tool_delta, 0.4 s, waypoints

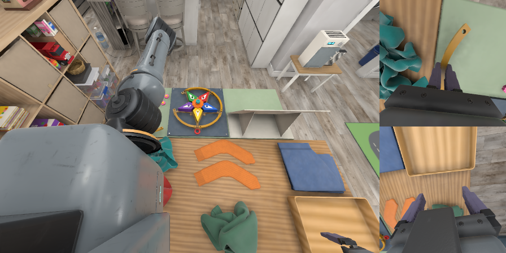R 478 560 -188, 14 99 3, 5 2 -100, 94. L -270 729 344, 0 100 0, 3 0 100, 14. Base. Head 86 63. Camera 782, 0 89 45, 100 0 0

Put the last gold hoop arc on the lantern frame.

R500500500 L491514461500500512486
